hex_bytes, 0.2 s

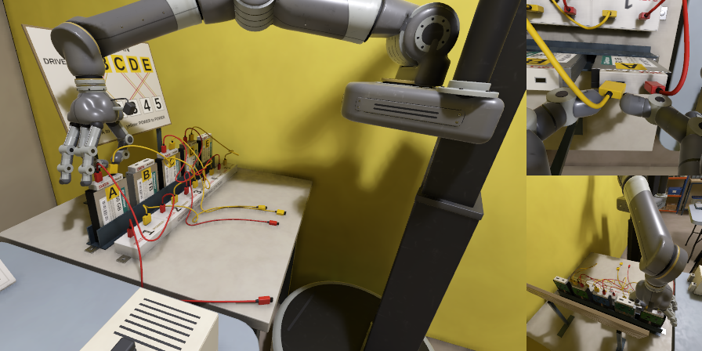R -371 261 618, 11 99 -7, -28 -4 -96, 16, tips 0 -24 160, 30 95 177, 0 15 160, -30 95 177. Base. Camera 454, 3 39 92, 100 -8 0

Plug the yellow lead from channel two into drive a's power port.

7FE7FA812800800800FED800800800800800800800800800800800800800800800
